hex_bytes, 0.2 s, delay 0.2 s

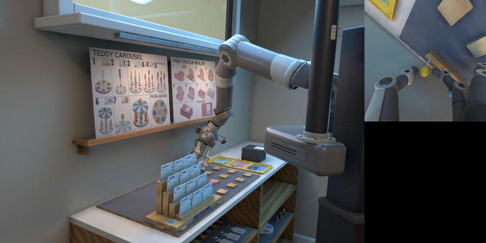R 74 397 1540, -47 84 26, 5 32 -95, 32, tips 0 -29 176, 30 122 159, 0 26 178, -30 125 157. Base. Camera 478, 0 14 99, 100 -3 0

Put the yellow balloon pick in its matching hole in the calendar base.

800800800800800800DBF8008237FF8007FA8128007DF800800800800800800800
